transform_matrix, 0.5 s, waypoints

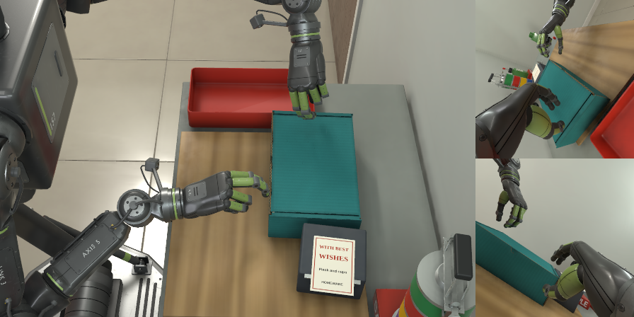R 455 -79 99, 81 12 -57, 57 7 82, 51, tips 15 14 125, 24 80 125, 6 80 125, -10 40 66, -21 39 59. L 577 139 134, 35 -9 -93, 24 97 0, 31, tips 15 -24 125, 24 -70 126, 6 -69 125, -10 -40 66, -21 -39 60. Camera 441 -790 1086, -1 63 -77, 100 2 0
right matrix: -0.140 0.566 0.813 0.455 0.990 0.067 0.124 -0.079 0.016 0.822 -0.569 0.099; gripper: 0.051; thumb: 0.015 0.014 0.125; index: 0.024 0.080 0.125; middle: 0.006 0.080 0.125; ring: -0.010 0.040 0.066; little: -0.021 0.039 0.059
left matrix: -0.906 0.244 0.345 0.577 0.227 0.970 -0.088 0.139 -0.357 -0.001 -0.934 0.134; gripper: 0.031; thumb: 0.015 -0.024 0.125; index: 0.024 -0.070 0.126; middle: 0.006 -0.069 0.125; ring: -0.010 -0.040 0.066; little: -0.021 -0.039 0.060

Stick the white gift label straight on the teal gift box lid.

right matrix: 0.083 0.633 0.769 0.469 0.996 -0.063 -0.055 -0.182 0.014 0.771 -0.636 0.105; thumb: 0.015 0.013 0.125; middle: 0.006 0.080 0.126
left matrix: -0.906 0.243 0.346 0.601 0.227 0.970 -0.088 0.132 -0.357 -0.001 -0.934 0.149; gripper: 0.030; index: 0.024 -0.069 0.125; middle: 0.006 -0.068 0.125
